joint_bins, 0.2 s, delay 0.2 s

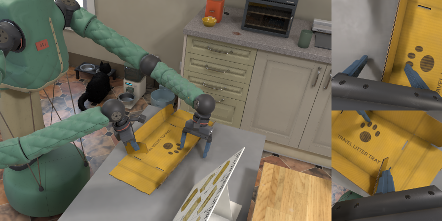R joints 50 51 -47 112 -114 82 9, 785 -262 65, 33 26 -91, 62 -79 0, 0. L joints 68 5 -57 55 -112 88 -55, 982 -112 18, -1 -31 -95, -99 11 -3, 99. Torso joints 590. Camera 1306 -1239 1010, -31 76 -57, 91 42 6

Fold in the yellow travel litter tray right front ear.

133 127 130 115 123 130 136 0 128 128 128 128 128 128 128 232 128
